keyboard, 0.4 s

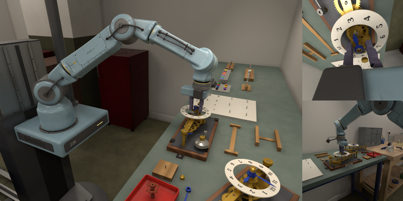R 195 354 709, 0 100 -1, -84 1 54, 28. Base. Camera 461, 0 41 91, 100 0 0

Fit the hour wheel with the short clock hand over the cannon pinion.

> s3 x28
